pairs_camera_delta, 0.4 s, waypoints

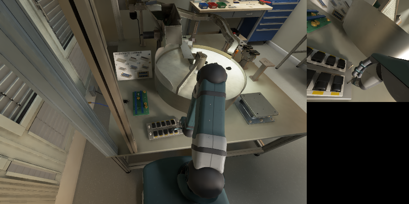R 208 180 942, -5 54 84, 26 -80 54, 5, tips 14 36 124, 24 54 125, 6 57 124. Base. Camera 919, 0 -62 -79

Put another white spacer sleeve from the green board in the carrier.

position x=+0 y=+2 z=+3 rotation rx=+0.1 ry=+0.0 rz=+0.1 grip=-5 thumb thumb_x=+0 thumb_y=+6 thumb_z=-2 index index_x=-1 index_y=-3 index_z=-1 middle middle_x=+0 middle_y=-4 middle_z=-2 | base forward=+0 left=+0 turn_left=+0.0
